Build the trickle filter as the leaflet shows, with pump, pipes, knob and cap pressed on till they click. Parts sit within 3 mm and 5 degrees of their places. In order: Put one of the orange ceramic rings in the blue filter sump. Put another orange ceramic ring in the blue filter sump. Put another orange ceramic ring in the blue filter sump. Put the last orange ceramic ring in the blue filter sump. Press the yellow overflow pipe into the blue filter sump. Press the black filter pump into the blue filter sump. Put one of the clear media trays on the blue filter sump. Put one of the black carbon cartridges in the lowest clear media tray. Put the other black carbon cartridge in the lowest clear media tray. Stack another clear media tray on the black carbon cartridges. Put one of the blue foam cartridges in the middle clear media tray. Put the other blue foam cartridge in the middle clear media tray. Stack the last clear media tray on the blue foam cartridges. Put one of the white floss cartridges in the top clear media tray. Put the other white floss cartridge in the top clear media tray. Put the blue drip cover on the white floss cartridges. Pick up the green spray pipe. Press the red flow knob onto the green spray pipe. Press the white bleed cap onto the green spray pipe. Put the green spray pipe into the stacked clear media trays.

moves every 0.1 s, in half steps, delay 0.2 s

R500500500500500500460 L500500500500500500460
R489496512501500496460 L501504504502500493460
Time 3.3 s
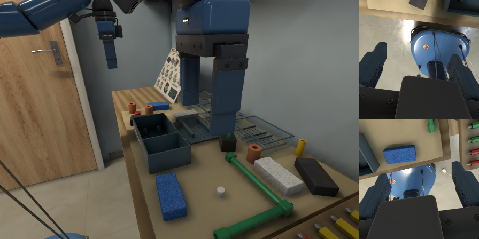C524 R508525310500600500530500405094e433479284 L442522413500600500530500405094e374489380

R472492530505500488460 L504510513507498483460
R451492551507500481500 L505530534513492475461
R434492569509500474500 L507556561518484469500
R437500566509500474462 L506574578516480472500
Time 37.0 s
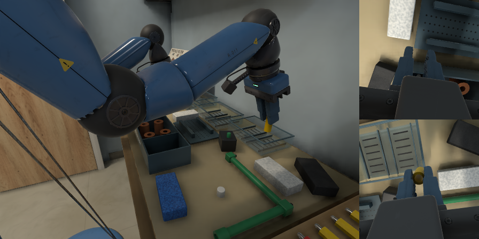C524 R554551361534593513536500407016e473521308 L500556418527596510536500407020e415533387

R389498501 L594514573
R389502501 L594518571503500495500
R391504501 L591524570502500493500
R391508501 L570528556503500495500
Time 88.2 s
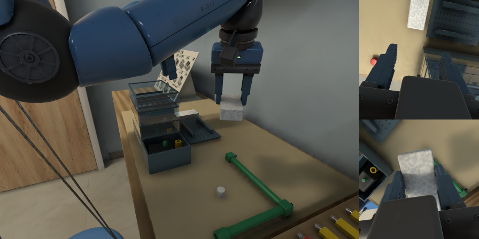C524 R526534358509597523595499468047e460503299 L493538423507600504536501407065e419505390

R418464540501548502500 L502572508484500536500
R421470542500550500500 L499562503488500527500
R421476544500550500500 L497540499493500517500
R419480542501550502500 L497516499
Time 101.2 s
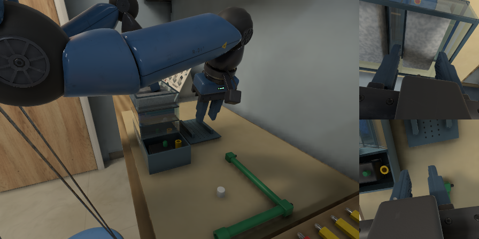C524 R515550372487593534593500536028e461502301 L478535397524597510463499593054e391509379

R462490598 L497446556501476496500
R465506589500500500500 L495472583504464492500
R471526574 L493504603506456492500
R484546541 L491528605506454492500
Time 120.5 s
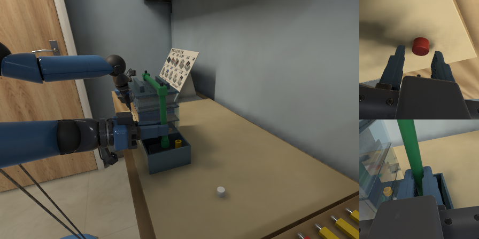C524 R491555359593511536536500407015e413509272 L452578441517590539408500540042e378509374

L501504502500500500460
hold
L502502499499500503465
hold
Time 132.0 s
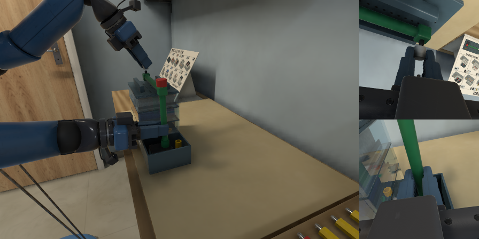C524 R491555359593511536536500407015e413509272 L474520401546582534441500581017e377509372

L503508501
L501512502
L501514502
L503514501501498502500
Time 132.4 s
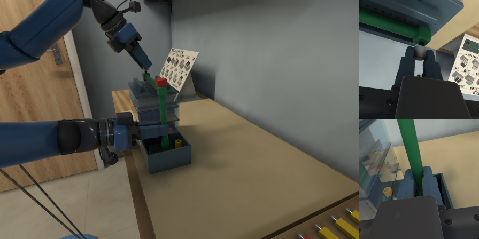C524 R491555359593511536536500407015e413509272 L474522401547582534441500581017e376509372

L503514501
L503508501500500500500
hold
hold
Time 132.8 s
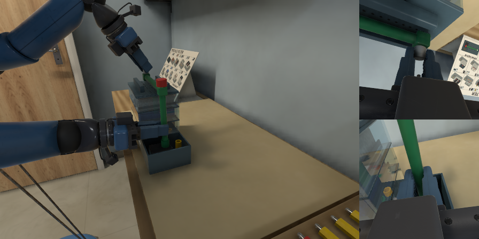C524 R491555359593511536536500407015e413509272 L474523401546581535440499580017e375509372

R502514499 L503510501
R502516499 L503512501
hold
hold
hold
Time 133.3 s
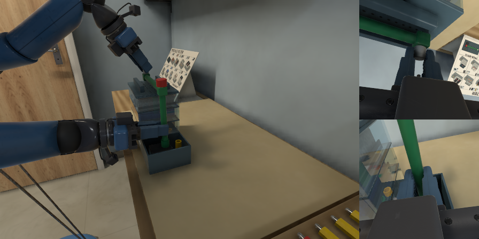C524 R491555359593511536536500407015e413509272 L474524401547581535440499580017e375509372

L505502503500500500500
hold
hold
hold
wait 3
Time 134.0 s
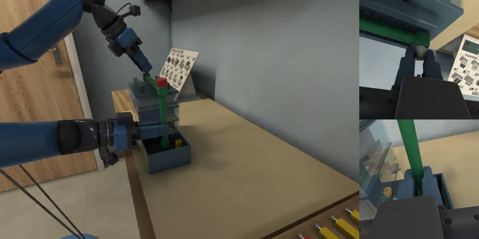C524 R491555359593511536536500407015e413509272 L474524401547581535441499580017e375509372

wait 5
L503502501500500500514
L503502501500500500509
hold
hold
hold
hold
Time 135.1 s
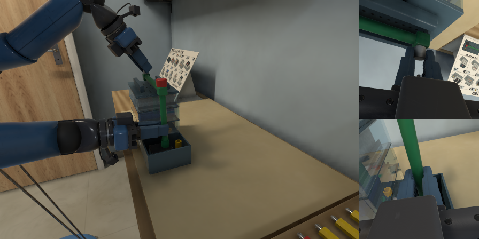C524 R491555359593510536536500407015e413509272 L474524401547581535441500580031e375509372

R500516500499498503515
R500518500 L503498501499500503500
R502520499 L503492501
R502522499497500505500 L503478501
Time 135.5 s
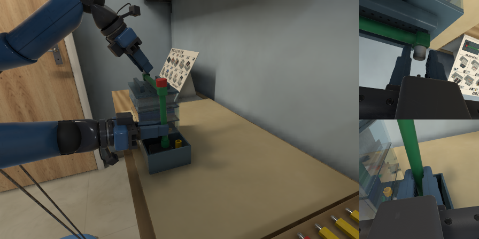C524 R491555359593510536536500407015e413509272 L474523401546581535441499580026e375509372

R503514501 L500466500
R501504502 L488452495
R496502499 L471446488
R483500493 L459448484
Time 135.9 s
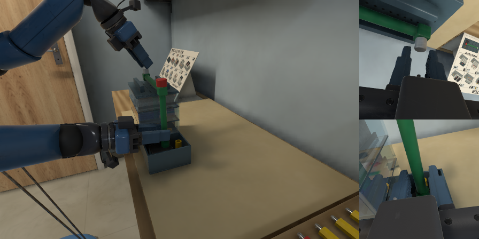C524 R491558359593512536536500407030e414509273 L474518401546582535441499580026e378509372

R468496485 L454456481
R461494475 L464470484
R460492466 L476482491
R468474458 L488490495
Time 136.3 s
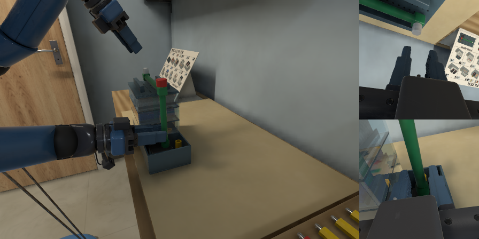C524 R486558356593512536536500407030e412509268 L465507397547581535441500580026e376509372

R477450448
R480436437
R478432431
R481450441
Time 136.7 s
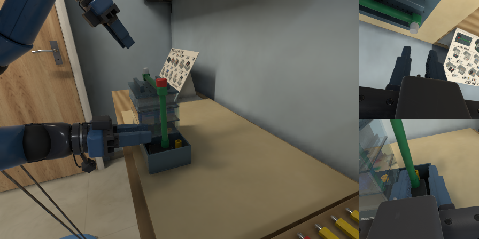C524 R479550346592513536536500407030e409507252 L463505396546582535441499580026e375509372

R487474458
R493490479
R498498494
hold
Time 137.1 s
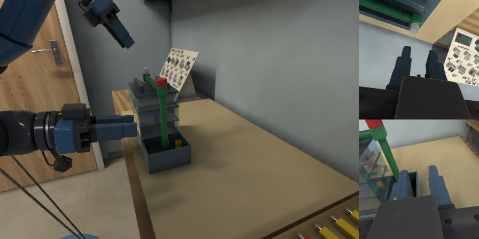C524 R476541335592513536536500407030e407504240 L463505396546582535441499580026e375509372

hold
hold
hold
L497500499
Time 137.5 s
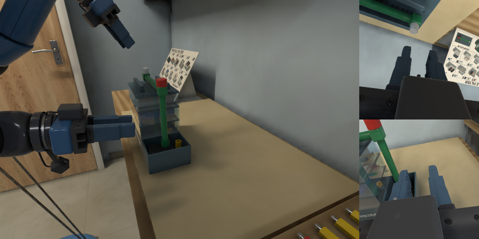C524 R476541334592512536536500407030e407504240 L463505396546582535441499580026e375509372

L497500499
hold
hold
R500500500500500500540 L500498500500500500540
R500500500500500500540 L500498500500500500540
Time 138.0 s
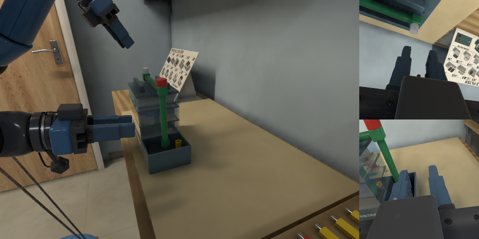C524 R476541334593512536536500407030e407504240 L462505396546582535441499580026e375509372

R500500500500500500540 L500500500500500500540
R500500500500500500540 L500500500500500500540
R500500500500500500540 L500500500500500500540
R500500500500500500540 L500500500500500500537
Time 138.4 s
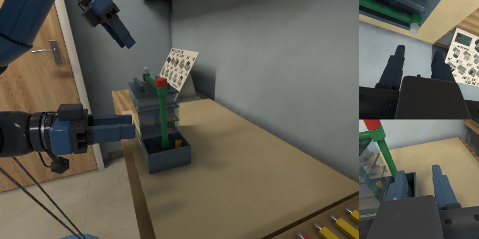C524 R476541334593512536536500407054e407504240 L462505396546582535440499580057e375509372

hold
hold
hold
hold
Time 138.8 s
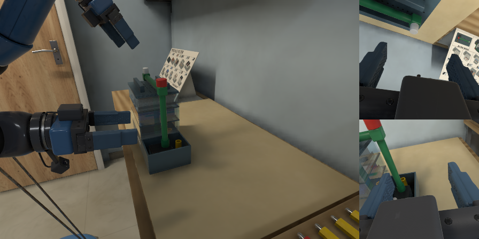C524 R476541334593512536536500407094e407504241 L462505396546582535440499580094e375509372

hold
hold
hold
hold
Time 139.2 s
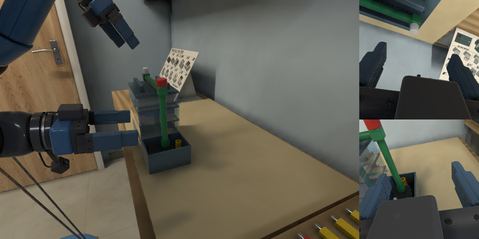C524 R476541334593512536536500407094e407504241 L462505396546582535440499580094e375509372

hold
hold
hold
hold
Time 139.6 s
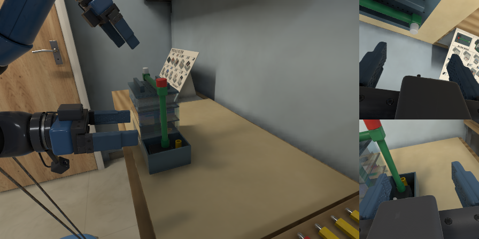C524 R476541334593512536536500407094e407504241 L462505396546582535440499580094e375509372

done
